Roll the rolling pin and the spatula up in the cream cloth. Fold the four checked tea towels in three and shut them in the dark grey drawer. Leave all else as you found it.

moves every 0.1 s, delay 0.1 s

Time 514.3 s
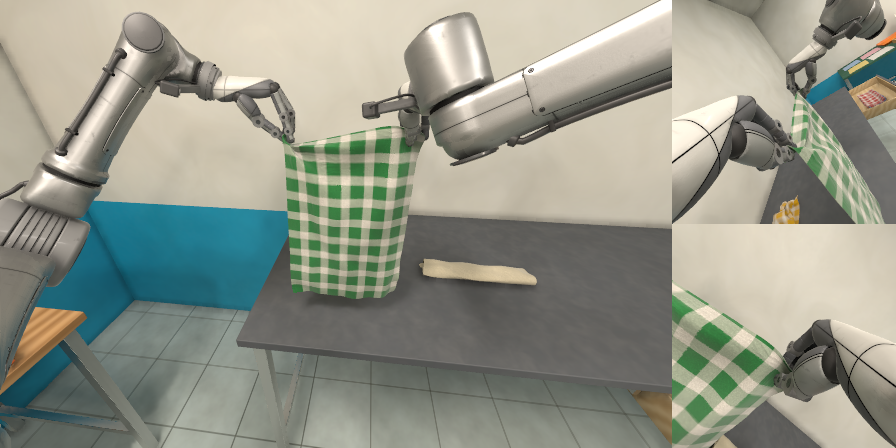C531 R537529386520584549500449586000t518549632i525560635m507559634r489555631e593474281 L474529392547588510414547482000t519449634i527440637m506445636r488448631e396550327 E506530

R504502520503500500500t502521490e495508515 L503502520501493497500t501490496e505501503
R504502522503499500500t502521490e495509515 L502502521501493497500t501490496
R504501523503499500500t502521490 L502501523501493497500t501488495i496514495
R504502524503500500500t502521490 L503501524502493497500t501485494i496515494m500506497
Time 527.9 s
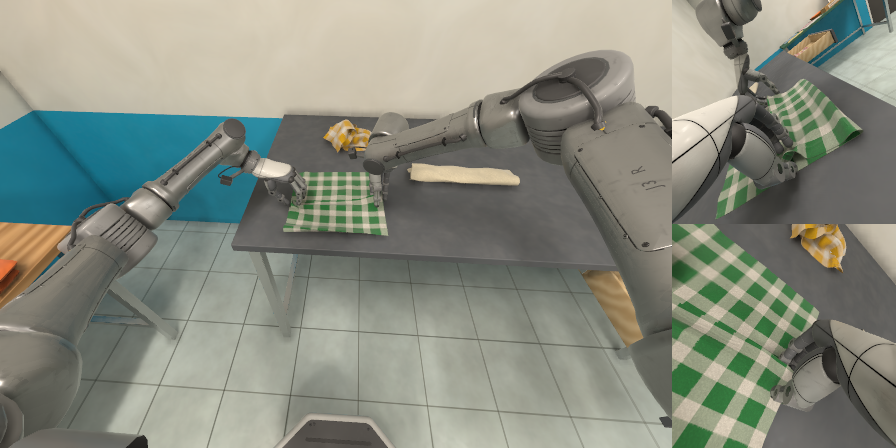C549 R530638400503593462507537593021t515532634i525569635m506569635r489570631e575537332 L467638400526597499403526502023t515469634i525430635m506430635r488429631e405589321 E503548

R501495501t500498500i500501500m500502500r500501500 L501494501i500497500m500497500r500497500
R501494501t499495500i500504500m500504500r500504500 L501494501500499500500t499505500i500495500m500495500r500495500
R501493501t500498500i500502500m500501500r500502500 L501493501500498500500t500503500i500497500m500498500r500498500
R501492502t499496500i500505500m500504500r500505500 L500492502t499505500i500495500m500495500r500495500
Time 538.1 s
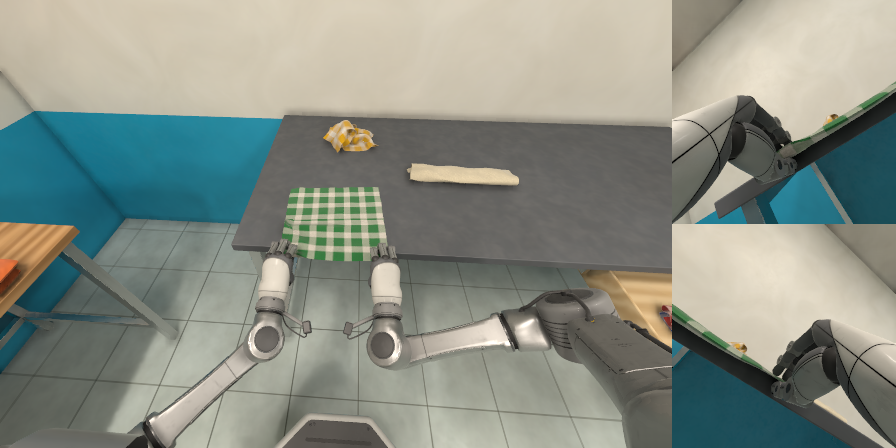C548 R527644354505547588502412547006t516538634i525560635m507561635r489561631e604611296 L470645357505547588497588453009t516463634i525439636m507437635r489439632e405640240 E503548

Rt501504500i499494500m499495500r500495500 Lt501496500i499507499m500505500r500506500
Rt501505500i499493498m499494499r500495500 Lt501495500i499508499m500506500r500506500
Rt501506500m500493499r500494500 Lt501494499m500507499r500505499
Rt501505499i499496499m500498499 Lt501497499i499505499m500507499
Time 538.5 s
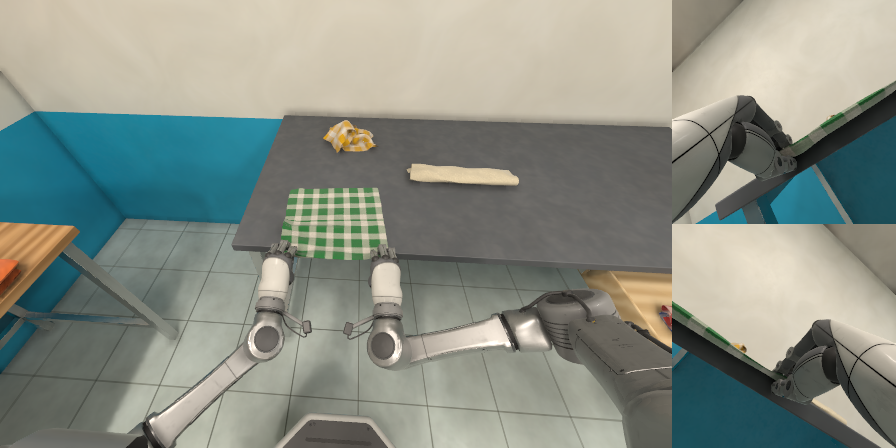C548 R527644354505547588503412547001t516538636i525555636m506556636r489555632e604611296 L470644357505547588497588453003t516462635i526444636m507442637r489446632e405640240 E503548

Rt502515495i498492497m500495497 L500500500t501489497i498506498m499504498
Rt503524492i497488495m499492496 Lt502481494i497510496m499506496
Rt503527490i496485494m499491496 Lt503473490i497514494m499508495
Rt503526490 Lt503473490
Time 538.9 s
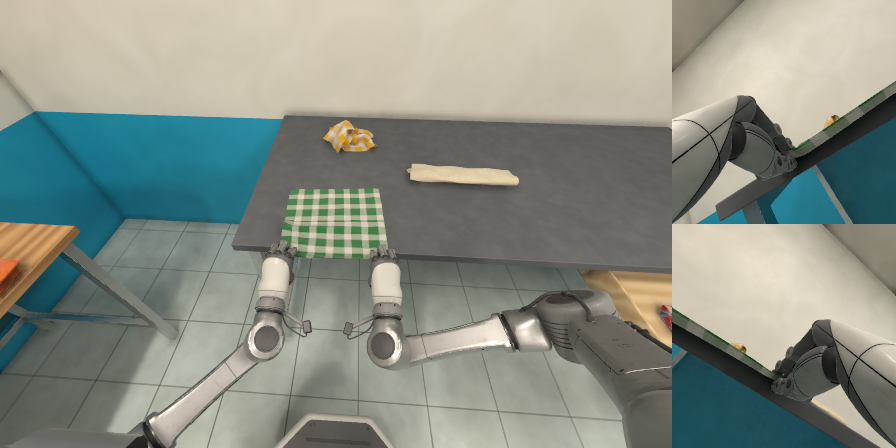C548 R527644355505547588503412547000t517540635i526554636m507556636r489552632e604611296 L470644358505547588497588453000t516462635i525446635m507444636r489448631e405640240 E503548

Rt503526490 Lt503473490m499508496
Rt503525490 Lt503473490
Rt503525490 Lt503474490
Rt503525490 Lt503474490
R501500500t503525490 L500500500t503474490
R500496496497500500500t503525490 L500496496497500500500t503474490
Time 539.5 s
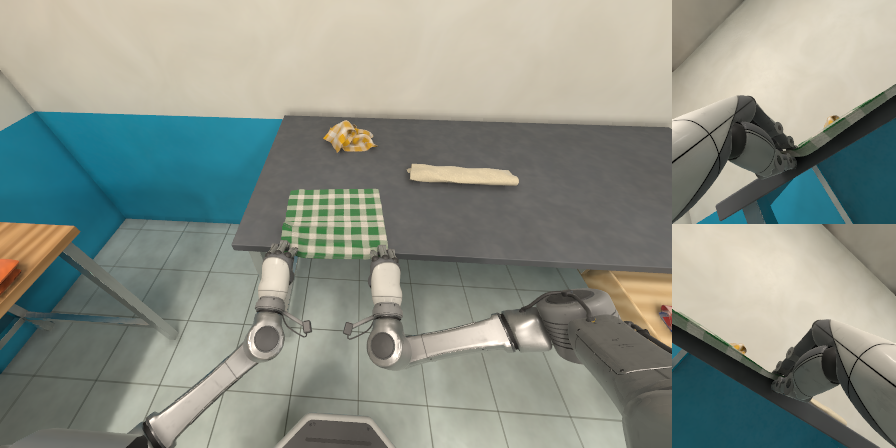C548 R527644355505547588502412547000t517541635i525555636m506556636r489552632e604611297 L470644358505547588497588453000t517460635i528447636m506444636r489448631e405640240 E503548

R500491491495500500500t503525490 L499492491495500500500t503475490
R500487487494500500500t503525490i497484493e508501492 L499487488494499500500t503475490
R500484486494500500500t503525490e509504487 L499483486494499500500t503475491
R500482487493500501500t503525490 L499482487493499501500t503475491
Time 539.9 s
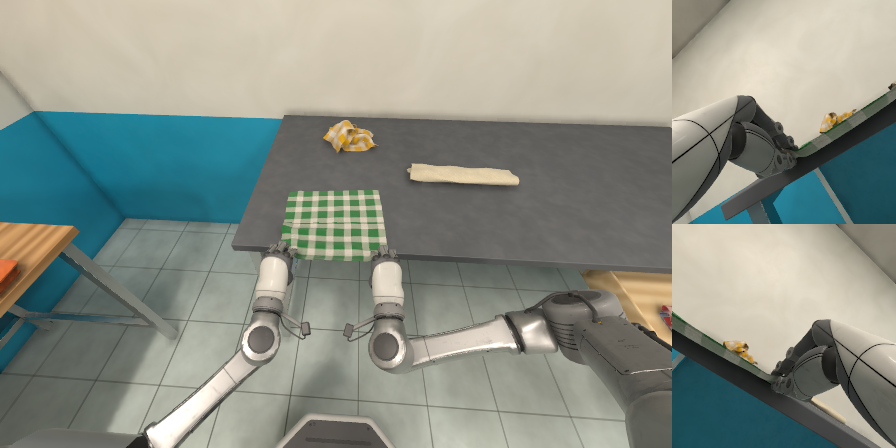C548 R527641351505552585502415552000t517541635i527554636m506555636r489551632e607611294 L470641354505552585498585448000t517459635i528446636m506445635r489448631e408641235 E503548

R500481489492500501500t503524490i493488495 L498481489492500501500t503475491
R500481491491500500500t503524490 L498480491492500500500t503475490m500508496
R500480491491500500500t503524491 L499480491492500501500t503475490m500509496
R500480493491500501500t503524490 L499480493491500501500t503475490
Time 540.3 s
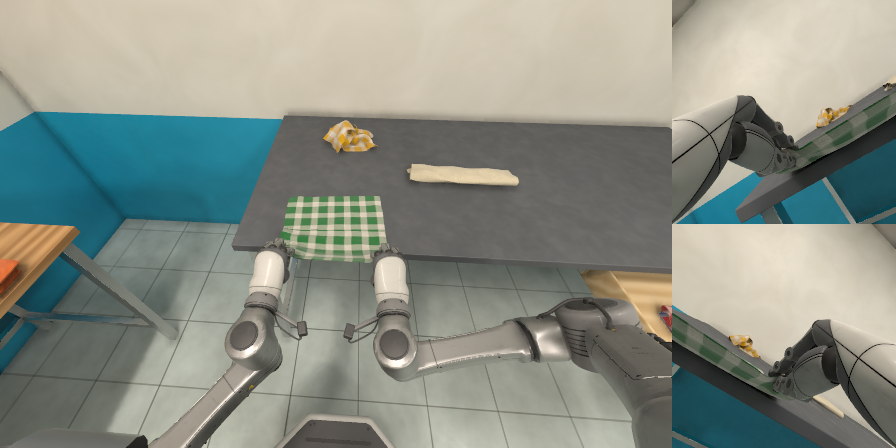C548 R526634346504562578503422562000t517542635i529552635m506555636r489551632e610611292 L470634349505562578497579438000t517458635i528446636m506444636r489448631e411642229 E503548

R500481495491501501500t503524490e501493507 L499481496490499501500t503475490
R500481501491501500500t503524490 L500481500490499501500t503475490i493514494
R500482506490500500500t503524490 L500482505489500501500t503475490
R501482510489500500500t503524490 L500482510488500501500t503475490i495515494
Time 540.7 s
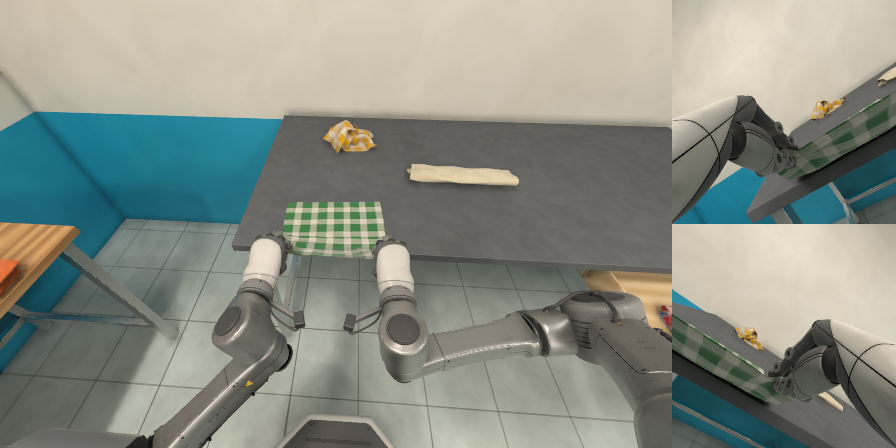C548 R526626344504573568504431573000t517542635i529552635m506555636r489551632e610608295 L470626348504573569497569428000t517458635i527445636m507445636r489448631e412642237 E503548

R502483513489500501500t503524490 L500483513488500501500t503475490i497517493
R502484516489500501500t503524490e502483514 L501484516489500501500t503475490
R501486519488500500500t503524490e501481516 L501486519489500501500t503475490
R501488524487500500500t503524491e501479516 L500488523487500501500t503475490
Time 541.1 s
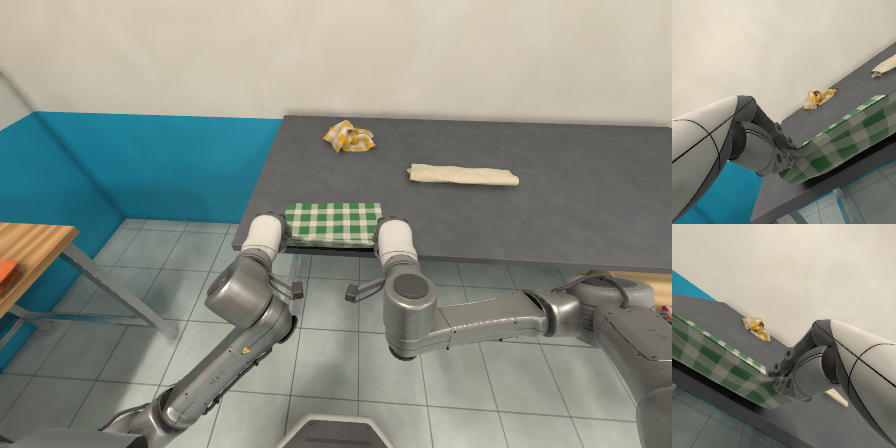C548 R527620349503583555505445583000t517542635i529552635m506555636r489551632e611602300 L470620353504583555496555417000t517458635i526444636m507446636r489448631e414642255 E503548

R502489528485500501500t503524491e501478515 L500489528485499501500t503475490
R503491529484500501500t503524490e501477515 L501491529484499502500t503475490
R503493525485500501500t503524490e501473516 L501492525485500501500t503475490
R502495514491501501500t503524490e501480511 L500494514491500501500t503475490
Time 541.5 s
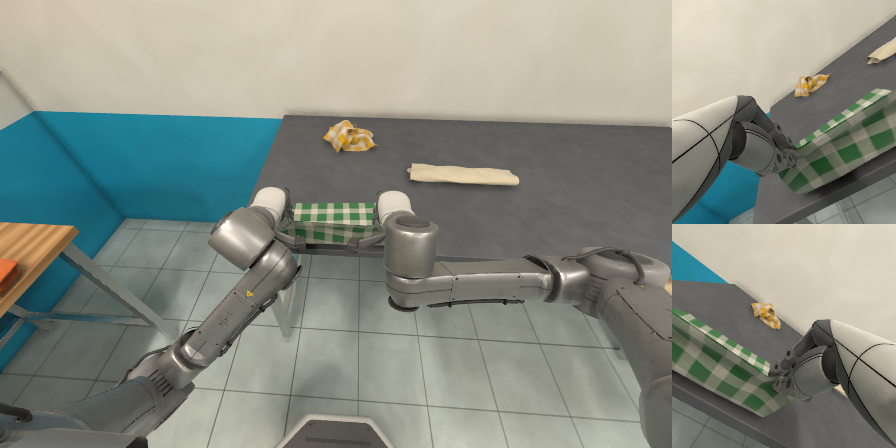C548 R527616360502594535504465594000t517542635i529552635m506555636r489551632e611593306 L471616363502593535495536407000t517458635i525444636m507446636r489448631e420637278 E503548

R500496504t503524490 Lt503475490
Rt503524491 L498499498500499500500t503475490
Rt503524491 Lt503475490
Rt503524490 L499500500t503475490
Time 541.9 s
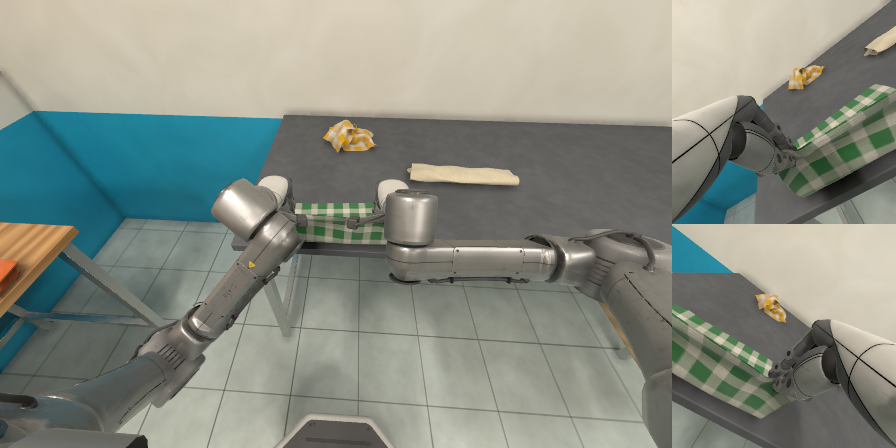C548 R527615363502596527505473596000t517542635i529552635m506555636r489551632e611588309 L471615366502596527495527404000t517458635i525444636m507446636r489448631e422634285 E503548

Rt503524490 Lt503475490
Rt503524490 Lt503475490
Rt503524490 Lt503475490
Rt503524490 Lt503475490
R501500504498500500500t503524490 L498500502498500500500t503475490
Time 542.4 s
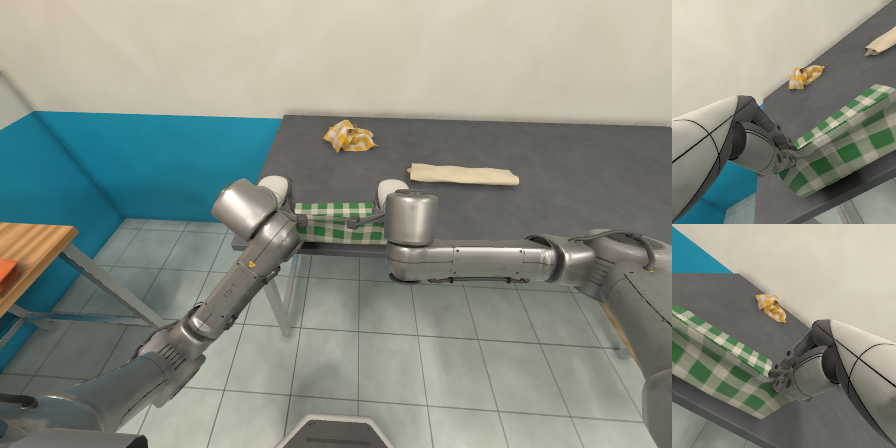C548 R527615363502596527505473596000t517542635i529552635m506555636r489551632e611588309 L471615366502596527495527404000t517458635i525444636m507446636r489448631e423634285 E503548

R500500513493500500500t503524490 L498499510493500500500t503475490
R499499522489500501500t503524490 L497499519490500501500t503475490
R499498529488500501500t503524491 L497499524488500501500t503475490
R500499532488500501500t503524491e491483514 L498500526487499501500t503475490
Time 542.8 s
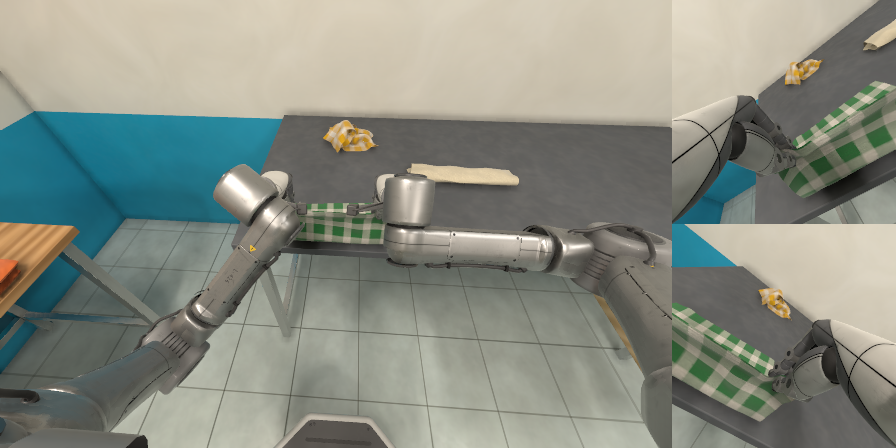C548 R527615368501598518505482598000t517542635i529552635m506555636r489551632e610585311 L470615370501598518494519402000t517458635i525444636m507446636r489448631e424631291 E503548

R502503532488500501500t503524491 L499503527487499500500t503475490
R503507532488501501500t503524490 L500507527488499500500t503475490
R503511532488501501500t503524490 L500511527488500501500t503475490
R502513530488500501500t503524490 L500515526489500501500t503475490
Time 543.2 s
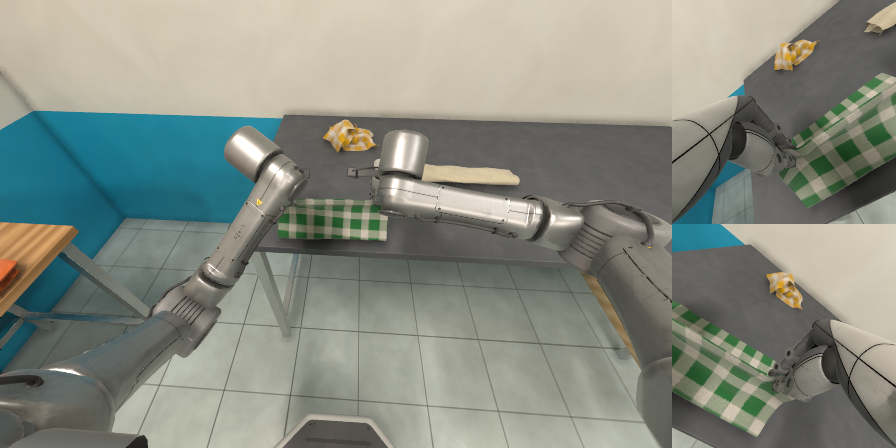C548 R527617381500600499505501600000t517542635i529552635m506555636r489551632e605579316 L470617381500600499495499400000t517458635i525444636m507446636r489448631e429623303 E503548

R502516525489500501500t503524490 L500517523490499500500t503475490
R502518521490500501500t503524491 L500518520490499500500t503475490
R503519518491501501500t503524491 L500519517491500501500t503476490
R503521516491501500500t503524491 L500522515491500501500t503476490
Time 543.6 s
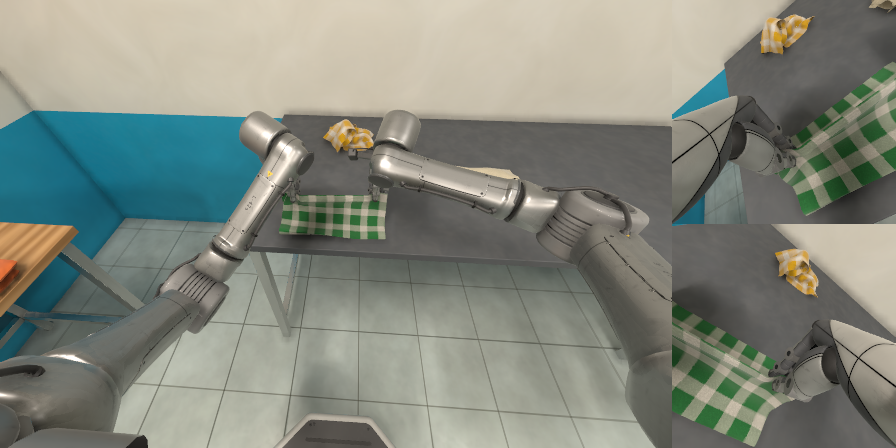C549 R527624391499598481505519598000t517542635i529552635m506555636r489551632e598578321 L471624390500598481494481402000t517458635i525444636m507446636r489448631e433616310 E503548

R502524514492500500500t503524490 L499525513492499501500t503476490
R502524512493500500500t503524490 L499525512493499501500t503476490
R502522509493500500500t503524490e481501506 L499523509493499500500t503476490
R502516506494501500500t503523491i493489495r500501500 L499516506494499500500t503477491i496515494m499507497
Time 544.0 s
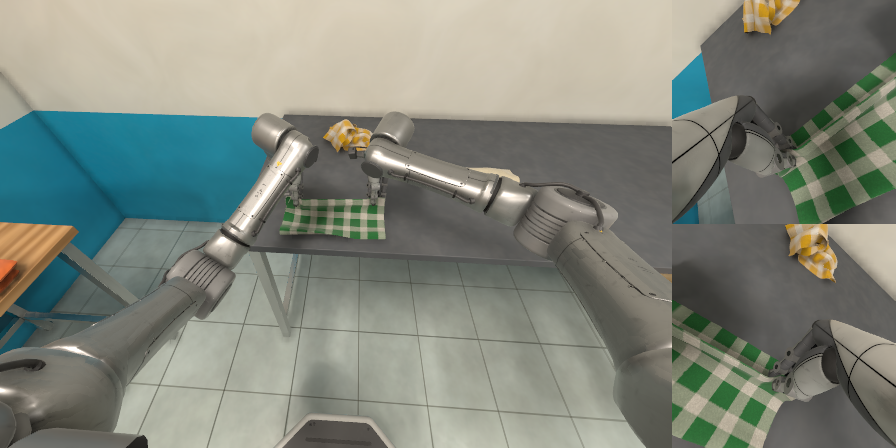C549 R528634396499595468505532595000t517542635i529552635m506555636r489551632e590579323 L471634396498595468495468406000t517458635i525444636m507446636r489448631e436612315 E503548

R502507503497501500500t501514494i495495497m500497497r500505500 L499509503t501486494i498509496m499502498r500496501
Rt500502498i497504500m500504499r500509500 Lt500498498i500498499m500495499r500491500
Rt499496499i498509500m500507499r500509500 L498500499t499503499i500494499m500492499r500491500
Rt499495500i498508499m500507500r500507500 Lt499505500m500493500r500493500
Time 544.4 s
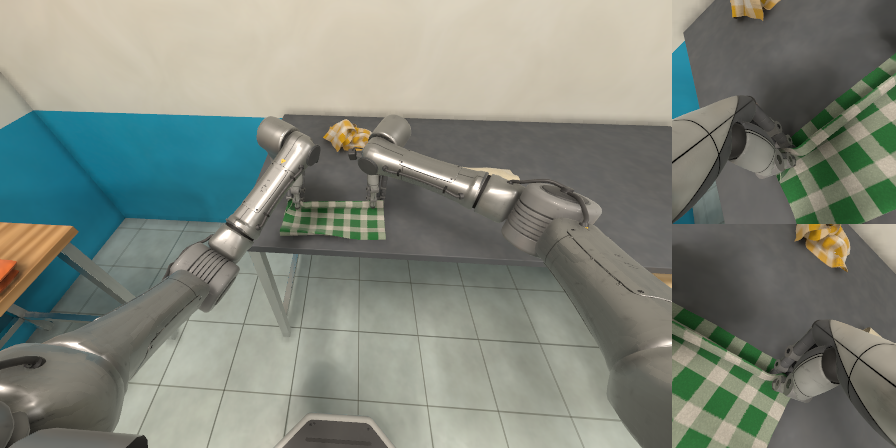C549 R528638398498593462505538592000t517543634i527556636m506556635r489556631e586579324 L471638397499592462495462408000t517457634i525442636m506444635r489444631e438610316 E503548

Ri498506500 Li500496499
Ri499503500r500503500 Li500497500m500498501r500497500
Rt499496500i500503500m500504500r500504500 Lt499504500i500496500m500497500r500495500
Rm500503500r500504500 L500499499r500496500
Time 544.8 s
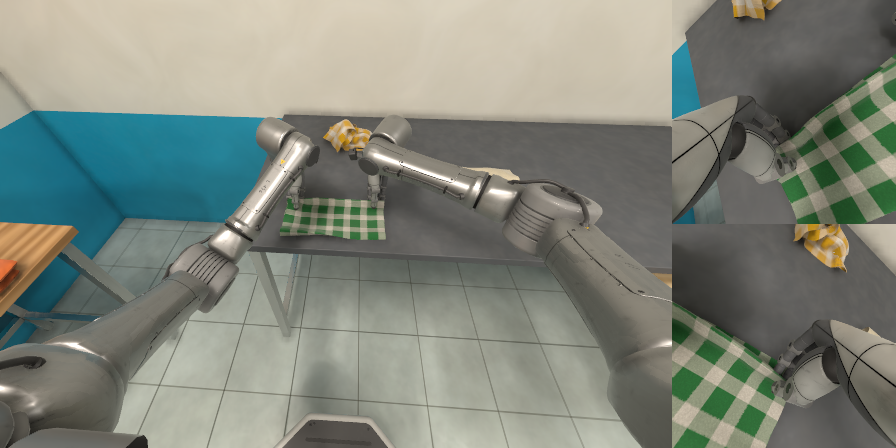C549 R528638398498593463505537593009t517538634i524564635m507563635r489563631e586579325 L471638397499593463495462407009t516462634i525437635m506437635r489437631e437610316 E503548

Lt500502500
R500498500t500498500i500502500m500502500r500503500 L500498500t500502500i500498500m500497500r500498500
Rt500497500i500503500m500503500r500503500 Lt500503500i500497500m500497500r500497500
R500497500m500503500r500503500 L500497500m500497500
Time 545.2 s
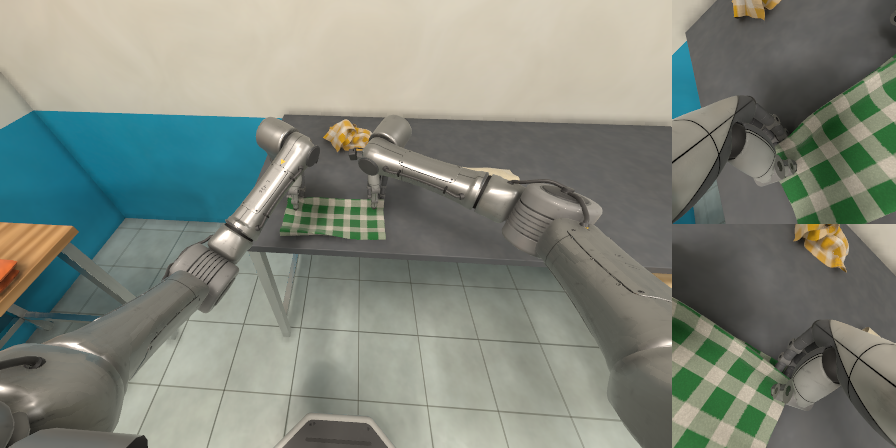C549 R528638398498593463505537593016t516534634i525566635m507566635r489567631e586579325 L471638398499593463495463407016t516465634i525433635m506434635r489433631e437610316 E503548

R500496501t499496500i500504500m500504500r500504500 L500496500t499504500i500496500m500496500r500496500
R500495501 L500495501
R500495501t499495500i500505500m500505500r500505500 L500495501t499505500i500495500m500495500r500495500
R500495501t500498500i500502500m500502500r500502500 L500495502t500502500i500498500m500498500r500498500
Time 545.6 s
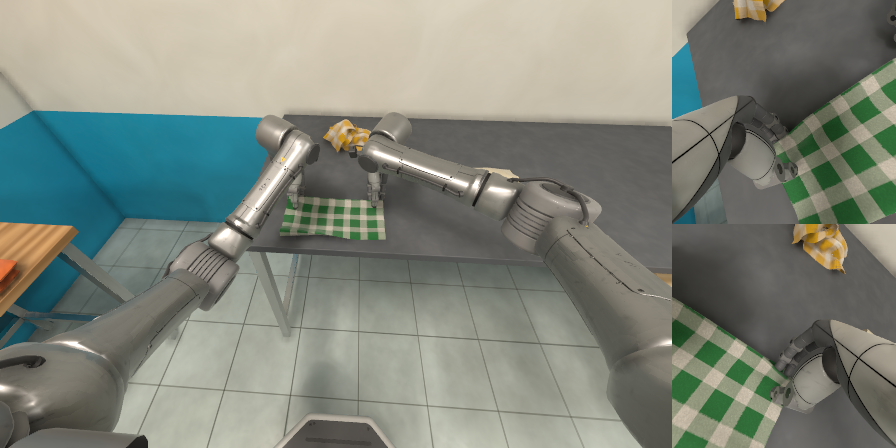C549 R528637399498593463505537593024t515530634i525571635m507571635r489572631e586578325 L471637398499593463495463407025t515470634i525429635m506429635r489428631e438609317 E503548

R500495502t499495500i500505500m500505500r500504500 L500495502t499505500i500496500m500496500r500496500
R500494503t500498500i500502500m500502500r500502500 L500494503t500502500i500498500m500498500r500498500
R500493503t499495500i500505500m500505500r500505500 L500493503t499505500i500495500m500495500r500495500
R501492503t500498500i500502500m500502500r500502500 L501492503t500502500i500498500m500498500r500498500
